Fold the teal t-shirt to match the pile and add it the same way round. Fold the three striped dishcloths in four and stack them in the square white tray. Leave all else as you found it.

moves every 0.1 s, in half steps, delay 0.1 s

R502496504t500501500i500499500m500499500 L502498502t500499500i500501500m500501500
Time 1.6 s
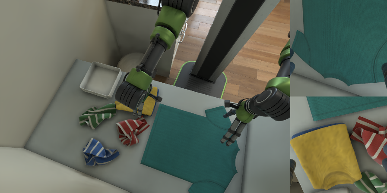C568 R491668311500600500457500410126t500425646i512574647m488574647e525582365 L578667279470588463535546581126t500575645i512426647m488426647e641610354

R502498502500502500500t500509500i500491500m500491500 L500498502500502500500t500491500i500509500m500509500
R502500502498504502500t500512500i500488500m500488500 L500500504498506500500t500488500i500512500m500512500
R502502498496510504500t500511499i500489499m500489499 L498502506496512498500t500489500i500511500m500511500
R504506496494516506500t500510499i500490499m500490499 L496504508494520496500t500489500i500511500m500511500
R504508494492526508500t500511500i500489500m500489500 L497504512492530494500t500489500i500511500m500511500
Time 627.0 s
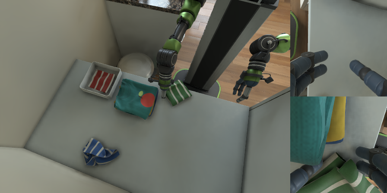C568 R516705340500600504507496600052t500465645i512535647m488535647e555626430 L604677318488591459475458413033t500525646i512476647m488475647e698612356

R496500494502492500500t500500501i500499500m500499500
R498500494502492500500i500499500m500499500
R498500494502492500500t500502500i500497500m500497500
R498502494500492500500t500506499i500496500m500495500
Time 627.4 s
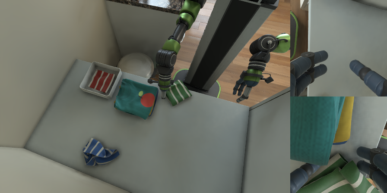C568 R516704339500600505504495600051t500466646i512534646m488534647e555626428 L604677318488591459475458413033t500525646i512476647m488475647e698612356

R498502494500492500500t500512497i500491498m500490498
R498500494502490500500t500520494i500484497m500484497
R496500494502490500500t500519494i500484496m500485496
R496498494502490500500t500494503i500502502m500503502
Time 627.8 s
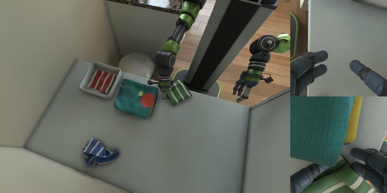C568 R516705338500600506499494600024t500481642i512523644m488522645e554627427 L604677318488591459475458413033t500525646i512476647m488475647e698612356

R498500494502490500500t500487505
hold
hold
R498500500500498500500t500497501m500501500
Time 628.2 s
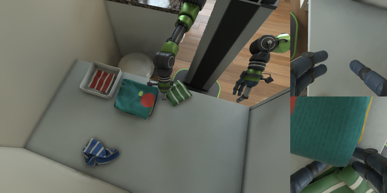C568 R515704337499600506494494600036t500474645i512527647m488527647e554627425 L604677318488591459475458413033t500525646i512476647m488475647e698612356

Rt500497501
Rt500496501
hold
Rt500494500i500503500m500503500
R502502504496506500500t500492500i500505500m500504500
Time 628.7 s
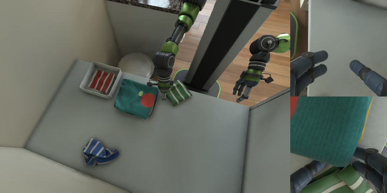C568 R515704337499600506493494600038t500472646i512527647m488527647e554627425 L604677318488591459475458413033t500525646i512476647m488475647e698612356

R503502510494512500500i500503500
R505502514494518498500t500490500i500506500m500506500
R505502516496518498500i500504500m500504500
R505502512498516500500t500491500i500506500m500506500
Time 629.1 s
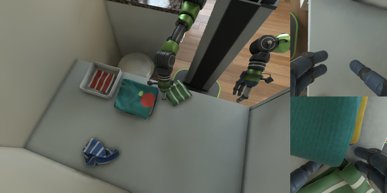C568 R515705338500600504498496600050t500464646i512532647m488532647e555627427 L604677318488591459474458413033t500525646i512476647m488475647e698612356

R503500510m500503500
R502492506498506500500t500497500i500502500
R502484506498500500500t500500499
R502468506496496500500t500504500
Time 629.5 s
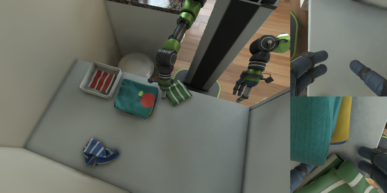C568 R516704340500600503505497600063t500456646i512537647m488536647e556626429 L604677318488591459475458413033t500525646i512476647m488475647e698612356

R503456510496494500500i500498500m500499500
R505458516492492500500t500505501
R509468521488492501500t500501500i500499500
R520482531482494499500t500506499i500495499m500494499
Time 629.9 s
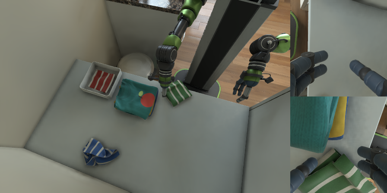C568 R516699341500600500503500600058t500460646i512536647m488536647e558625432 L604677318488591459475458413033t500525646i512476647m488475647e698612356

R528492540478494499500t500503500i500499500m500499500
R539496548474496500500t500506499i500496499m500496499
R543498552474496500500t500500501i500501500m500501500
R541498544478498499500t500500501
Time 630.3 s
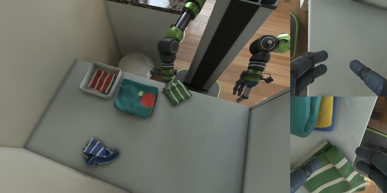C568 R520697346500600490499510600051t500465645i512533646m488533647e565621439 L604677318488591459474458413033t500525646i512476647m488475647e698612356

R528498530484498501500t500499500
R515500515492500500500
hold
hold
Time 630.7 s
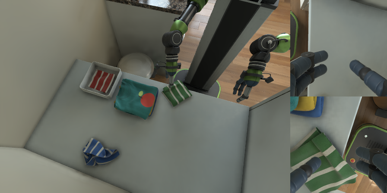C568 R526696351500598480498520598051t500465645i512534646m488533646e572615445 L604677319488591459475458413033t500525646i512476647m488475647e698612356

hold
hold
R504500504t500496500i500505500m500505500
R510500507498500500500t500495500m500506500
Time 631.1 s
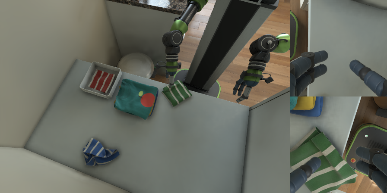C568 R526697351500598480498520598052t500465645i512534646m488534646e572615445 L604677318488591459475458413033t500525646i512476647m488475647e698612356

R523500513496502500500
R533502516496504500500
R539504518494506498500m500501500
R537506518492506498500
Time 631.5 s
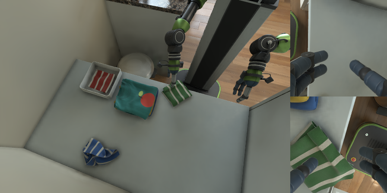C568 R529697353500598479499521598061t500460645i512538646m488539646e571614449 L604677318488591459475458413033t500525646i512476647m488475647e698612356

R531508516488504499500
R525508513484504501500
R519512511482502501500
R515514509480504501500
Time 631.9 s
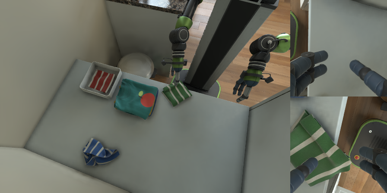C568 R534698355500596472502528596061t500460645i512538646m488539646e568610456 L604677319488591459475458413033t500525646i512476647m488475647e698612356

R511518509480502499500
R508522508478502499500
R504526502480502501500
R502532494482500501500
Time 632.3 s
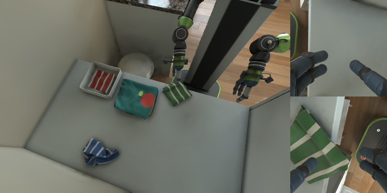C568 R536701357500593462503538593061t500460645i512538646m488539646e571608457 L604677319488591459475458413033t500525646i512476647m488475647e698612356

R499532484486500501500
R497528476490498501500
R496518468
R496510462496498500500
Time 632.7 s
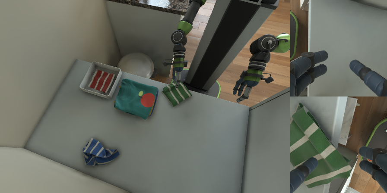C568 R536705354499590456502544590061t500460645i512538646m488539646e572610454 L604677318488591459475458413033t500525646i512476647m488475647e698612356

R497504456
R499502456
R500500460
R500500470
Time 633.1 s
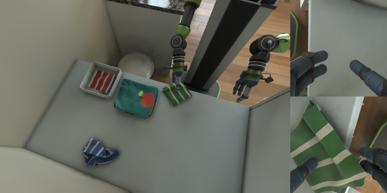C568 R536706348499589454502546589061t500460645i512538646m488539646e562613454 L604677319488591459475458413033t500525646i512476647m488475647e698612356

R499500480
hold
hold
hold
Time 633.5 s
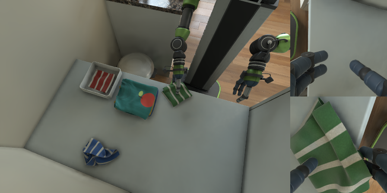C568 R536706344499589454502546589061t500460645i512538646m488539646e558615453 L604677318488591459475458413033t500525646i512476647m488475647e698612356

hold
R500498502
R500494506502502500500
R501490512
R501488516504504500500
R501486520
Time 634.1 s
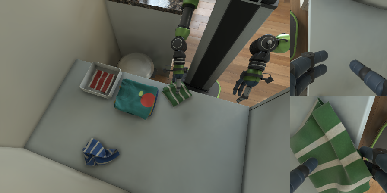C568 R536706345499589455502545589061t500460645i512538646m488539646e557615454 L604677318488591459475458413033t500525646i512476647m488475647e698612356

R503488522
R503488524
R504490526
R504492526
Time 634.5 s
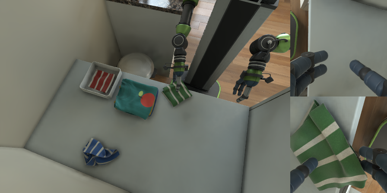C568 R536704348498590456503544590061t500460645i512538646m488539646e558613457 L604677319488591459475458413033t500525646i512476647m488475647e698612356

R504492526502502500500
R504494526
R502496526504502500500
R500496526504502500500
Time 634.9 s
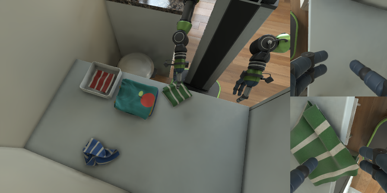C568 R537702352498590457504543590061t500460645i512538646m488539646e560610459 L604677319488591459475458413033t500525646i512476647m488475647e698612356

R500498526504502500500
R501498522504502500500
R501498516
hold
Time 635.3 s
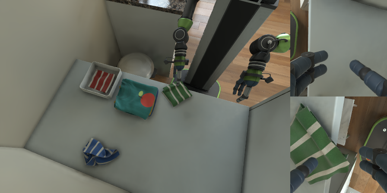C568 R537702356498591459505541591061t500460645i512538646m488539646e564608461 L604677319488591459475458413033t500525646i512476647m488475647e698612356

R498500506
hold
hold
hold
